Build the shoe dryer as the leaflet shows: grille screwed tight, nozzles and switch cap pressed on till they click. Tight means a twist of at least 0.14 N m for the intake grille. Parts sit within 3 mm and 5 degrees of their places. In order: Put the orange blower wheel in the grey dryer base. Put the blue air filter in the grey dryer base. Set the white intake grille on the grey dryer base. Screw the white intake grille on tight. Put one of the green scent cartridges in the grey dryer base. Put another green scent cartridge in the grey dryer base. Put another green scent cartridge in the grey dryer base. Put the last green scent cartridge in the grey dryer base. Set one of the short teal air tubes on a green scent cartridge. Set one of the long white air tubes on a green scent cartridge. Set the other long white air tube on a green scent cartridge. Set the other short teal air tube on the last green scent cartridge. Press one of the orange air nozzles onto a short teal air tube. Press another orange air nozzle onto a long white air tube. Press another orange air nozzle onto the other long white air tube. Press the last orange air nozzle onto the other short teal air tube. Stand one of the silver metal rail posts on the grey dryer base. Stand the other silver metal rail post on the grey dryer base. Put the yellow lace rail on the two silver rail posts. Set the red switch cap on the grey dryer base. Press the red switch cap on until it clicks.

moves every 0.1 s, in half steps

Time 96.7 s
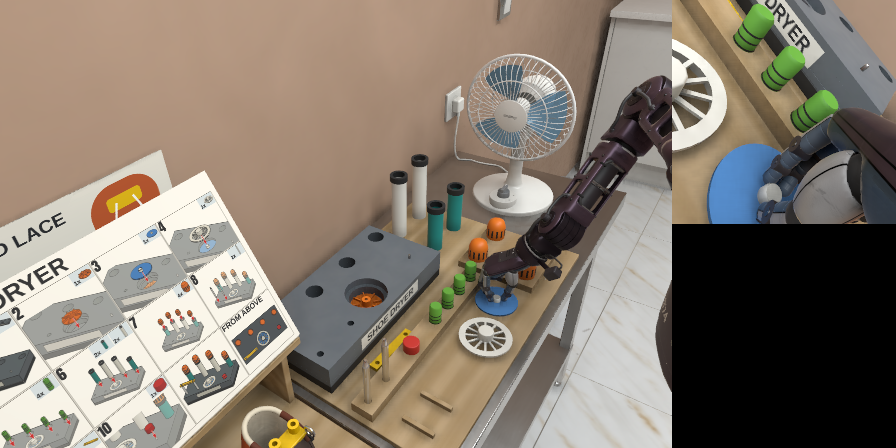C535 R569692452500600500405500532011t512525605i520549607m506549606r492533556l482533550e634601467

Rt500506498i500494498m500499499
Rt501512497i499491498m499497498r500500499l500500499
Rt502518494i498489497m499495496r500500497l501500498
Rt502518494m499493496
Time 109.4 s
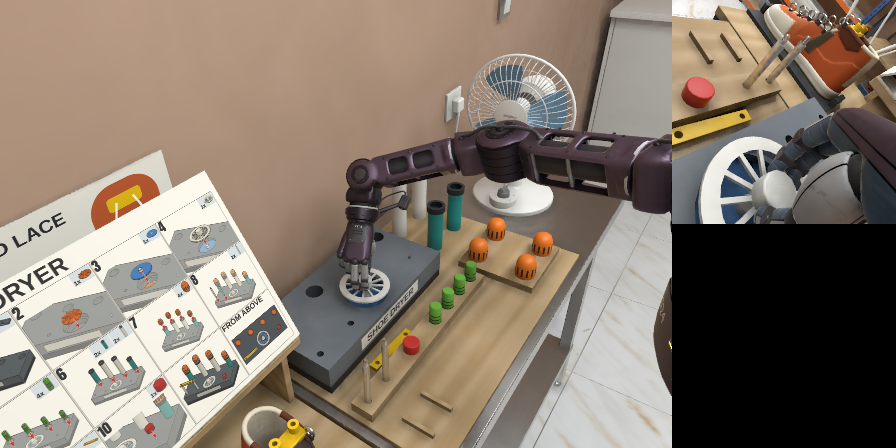C535 R502672447500600499472499404022t513522604i520557605m504556605r492535547l482535543e566608451

R502514502
hold
hold
hold
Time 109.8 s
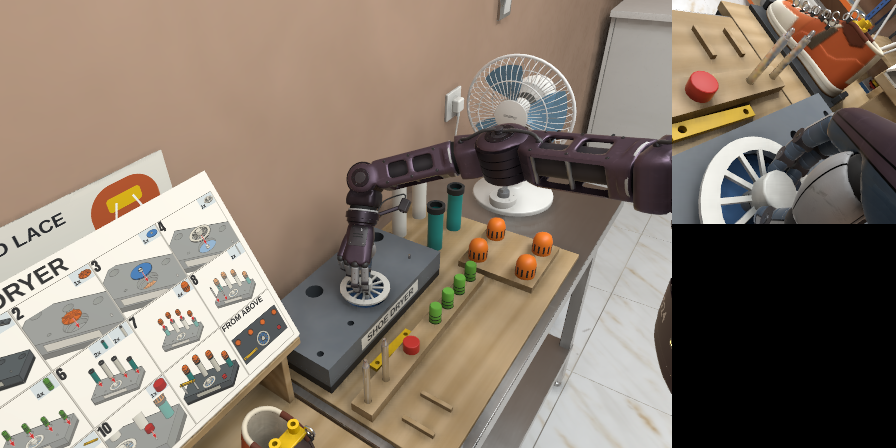C535 R502673448500600500471500404022t513522604i520557605m504556605r492535547l482535543e565610450

hold
Rt501522493r500501500
R504496497
hold
hold
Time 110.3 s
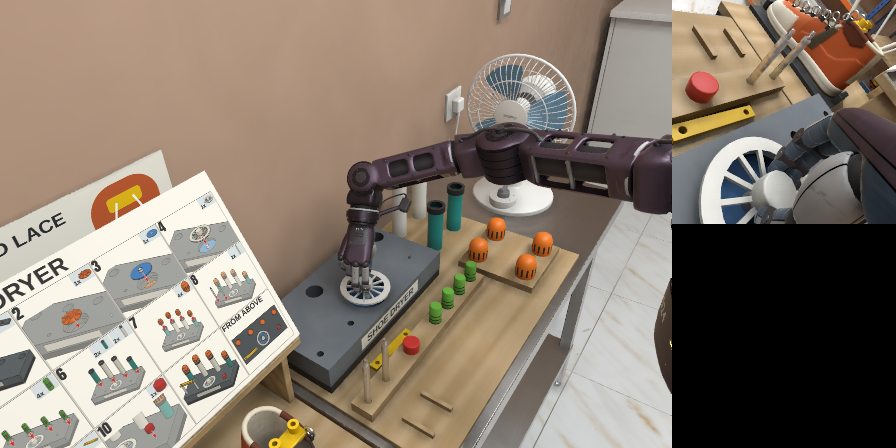C535 R502673448500600500471500404022t512522604i520556605m504556605r492536547l482535543e565609451

R502498498500498500500
hold
hold
R502502498498500498500
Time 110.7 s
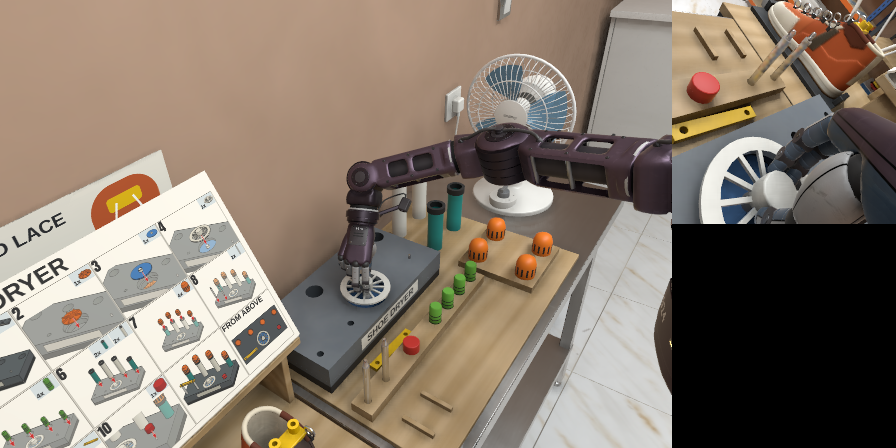C535 R502673448500600500472500404022t512522604i520556605m504556605r492536547l482535543e565609451

R501506496496500499500
R501510496
R501508496
R502504498
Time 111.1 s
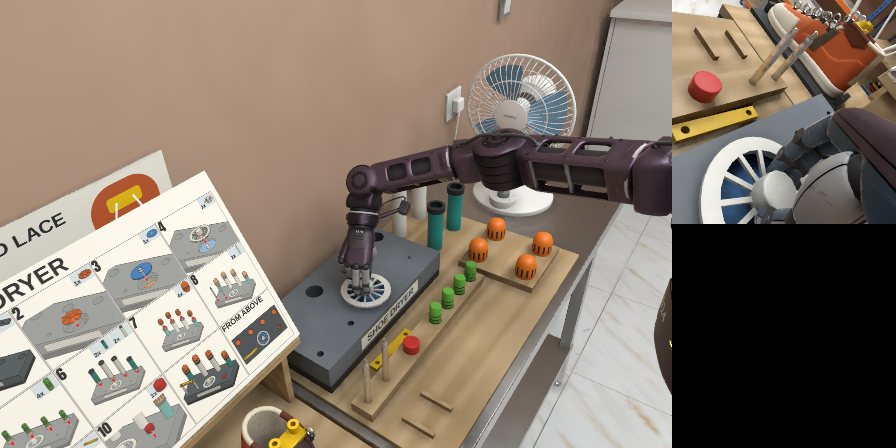C535 R502675447501600498472498404022t512522604i520556605m504556605r492536547l482535543e564611449

hold
hold
hold
R502500498500508498500
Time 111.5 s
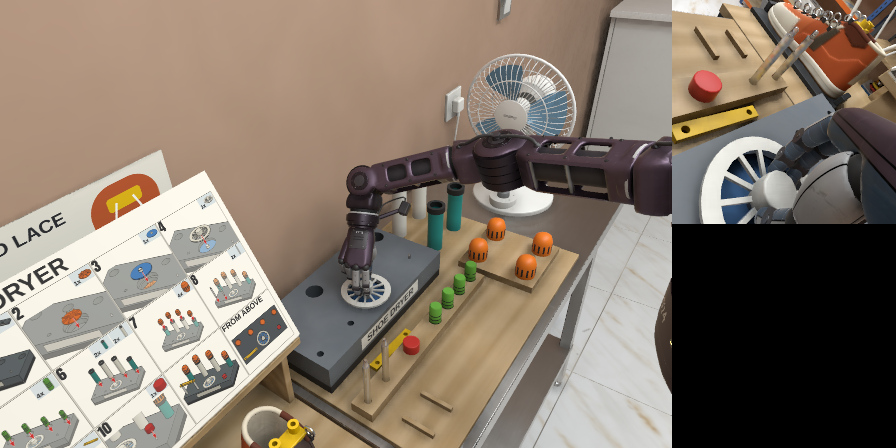C535 R502675447501600498471498404022t512522604i520556605m504556605r492536547l482535543e564611449

R500500498502540498500e537482535
R500500500502576498500
R502500500502598500500e582462561
R502500500502600500500
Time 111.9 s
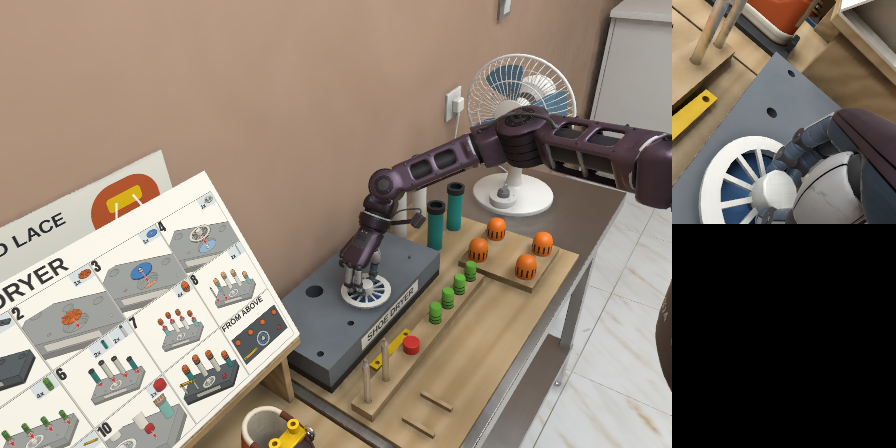C535 R502675447502600499425501434022t511522604i520556605m504557605r492536547l482535543e575606458

R502500498500578500500e534452523
R500500498498552500500
R500500498500538500500
R500500498502532500500
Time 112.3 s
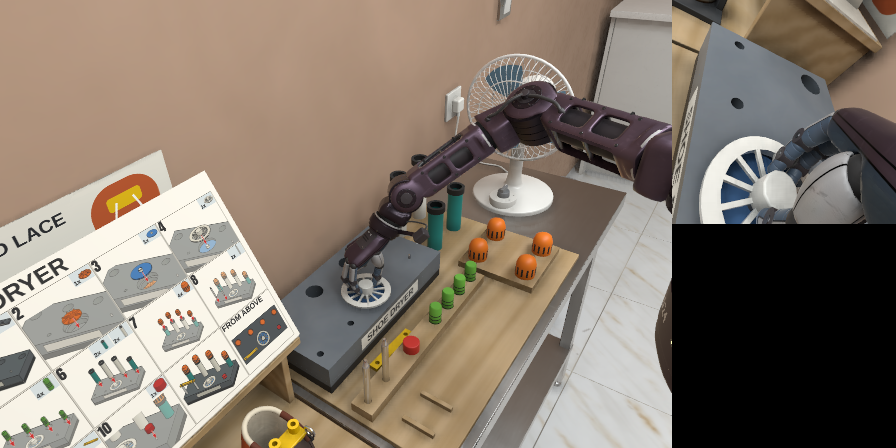C535 R502675447501600498405501468022t511522604i520556605m504557605r492536547l482535543e579597461

R500500498502532500500t504522493m501489496e473444484
R502500500500534498500e464440477
R502500500500532498500
R503500495500526498500
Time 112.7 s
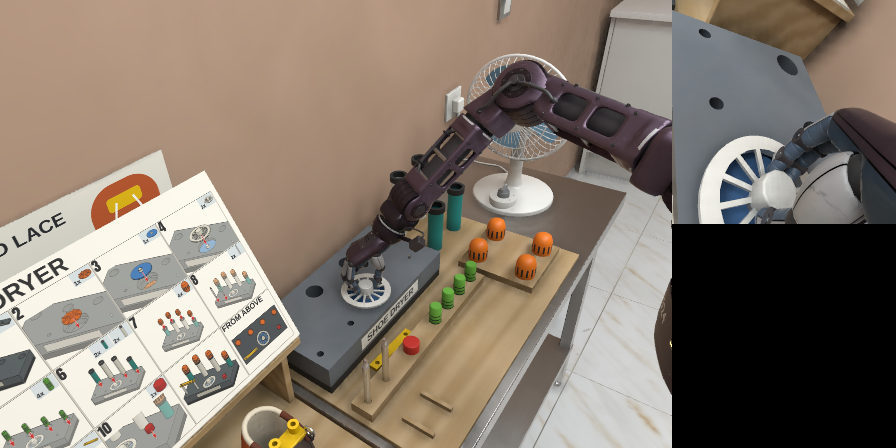C535 R502675447501600498401501490022t511522604i520556605m506557605r492536547l482535543e573586457

R503500495500526498500
R502500498500528500500
R502498498502528500500
R502500498502526500500t505522493i498488496
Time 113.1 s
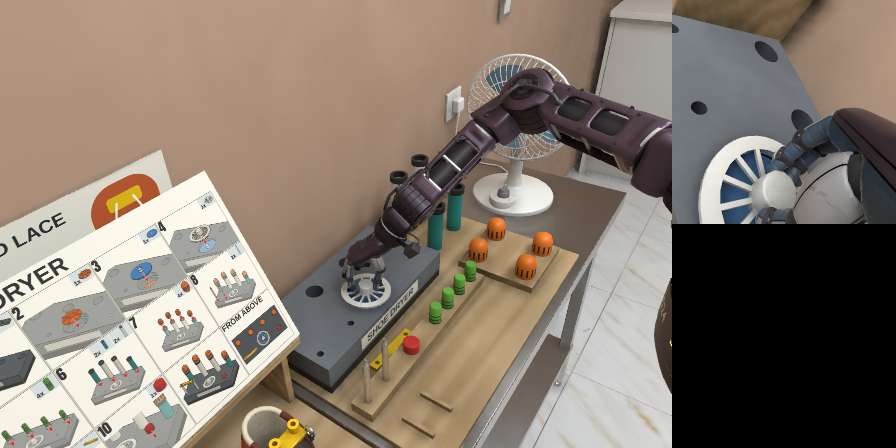C535 R502675447501600498400501509022t511522604i520556605m506557605r492536547l482535543e577591460

R502500498500526498500
R502498498500528498500e509524507
R502500498502552498500
R502500498502582498500
